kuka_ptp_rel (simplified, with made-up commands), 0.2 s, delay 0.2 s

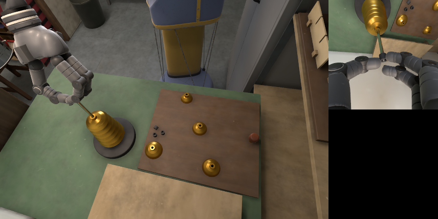R joints 142 56 -122 110 -68 13 60, 792 -365 1255, 47 14 -87, 5 98 19, 5, tips 0 -16 159, 15 14 161, -15 8 159. Torso joints 653. Base. Camera 1039 -103 1624, -47 -7 -88, 5 99 -10

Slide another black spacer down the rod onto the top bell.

PTP_REL {A1 0.13, A2 0.04, A3 -0.83, A4 0.32, A5 0.72, A6 -0.29, A7 0.15}
GRIP(0.0)
SET_index({index_x 0.0, index_y -1.4, index_z -0.3})
